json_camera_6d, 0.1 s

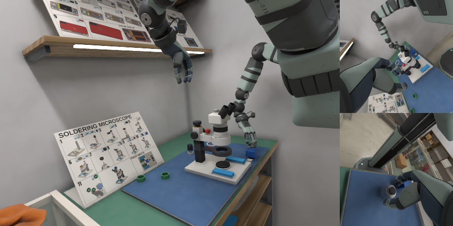R 406 156 965, 11 98 18, 8 17 -98, 46, tips 12 10 104, 20 68 106, 6 69 105, -8 34 56. L 42 -104 585, 11 98 18, -58 21 -79, 30, tips 12 -18 105, 20 -60 105, 5 -61 105, -9 -34 55. Base. Camera 420, -11 -98 -18
{"right": {"position": [0.406, 0.156, 0.965], "rotation": [0.991, -0.124, 0.058, 0.079, 0.170, -0.982], "gripper": 0.046, "thumb": [0.012, 0.010, 0.104], "index": [0.020, 0.068, 0.106], "middle": [0.006, 0.069, 0.105], "ring": [-0.008, 0.034, 0.056]}, "left": {"position": [0.042, -0.104, 0.585], "rotation": [0.806, 0.013, -0.592, -0.581, 0.211, -0.786], "gripper": 0.030, "thumb": [0.012, -0.018, 0.105], "index": [0.020, -0.060, 0.105], "middle": [0.005, -0.061, 0.105], "ring": [-0.009, -0.034, 0.055]}, "base": [0.000, 0.000, 0.000]}

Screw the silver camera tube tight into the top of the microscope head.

{"right": {"position": [0.408, 0.166, 0.968], "rotation": [0.991, -0.124, 0.058, 0.079, 0.169, -0.982], "gripper": 0.046, "thumb": [0.012, 0.010, 0.104], "index": [0.020, 0.069, 0.106], "middle": [0.006, 0.069, 0.105], "ring": [-0.008, 0.034, 0.056]}, "left": {"position": [0.042, -0.104, 0.585], "rotation": [0.805, 0.013, -0.592, -0.581, 0.211, -0.786], "gripper": 0.030, "thumb": [0.012, -0.018, 0.105], "index": [0.020, -0.060, 0.105], "middle": [0.005, -0.061, 0.105], "ring": [-0.009, -0.034, 0.055]}, "base": [0.000, 0.000, 0.000]}
